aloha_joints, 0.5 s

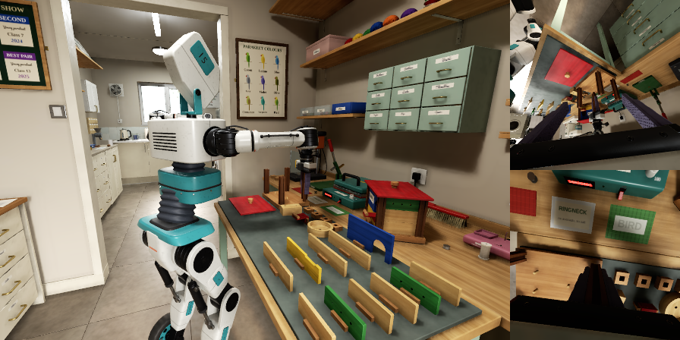R joints 93 43 -102 73 -85 81 61, 557 -314 876, 0 0 -100, -53 -85 0, 26. L joints 127 59 -119 104 141 -54 -48, 478 137 1095, 17 -71 -68, 97 23 0, 128. Torso joints 349. Base. Camera -559 -839 1240, 77 60 -20, 62 -79 0
[2.216, 1.038, -2.078, 1.822, 2.462, -0.934, -0.834, 1.00, 1.620, 0.756, -1.785, 1.271, -1.480, 1.412, 1.062, 0.20, 0.349, 0.000, 0.000, 0.000]

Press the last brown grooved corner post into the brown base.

[2.215, 1.038, -2.078, 1.821, 2.462, -0.934, -0.834, 1.00, 1.596, 0.751, -1.789, 1.264, -1.490, 1.387, 1.062, 0.00, 0.349, 0.000, 0.000, 0.000]
